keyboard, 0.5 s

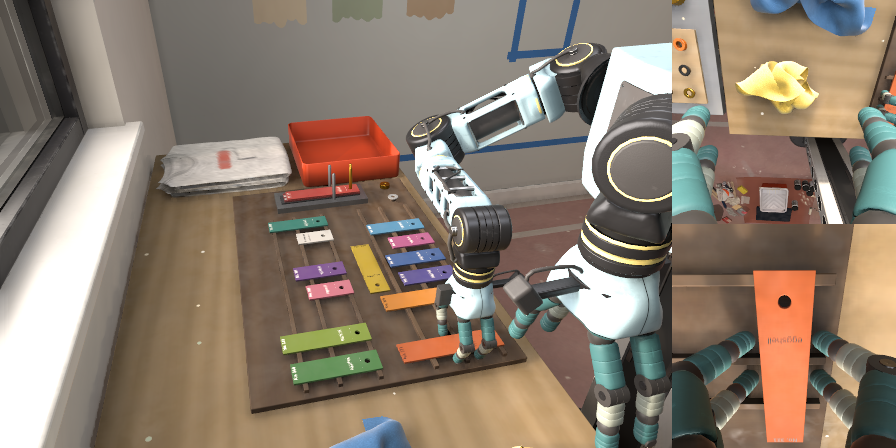R 200 606 589, 0 100 0, 22 0 -98, 44, tips 19 -30 131, 19 30 131, -19 30 131, -19 -30 131. L 216 363 311, 0 100 0, -25 0 97, 112, tips 19 66 131, 19 -66 131, -19 -66 131, -19 66 131. Base. Camera 1434, -1 54 84, 100 1 0

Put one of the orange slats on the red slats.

R> x21 thumb 0 5 0 index 0 -7 0 middle 0 -5 0 ring 0 6 0
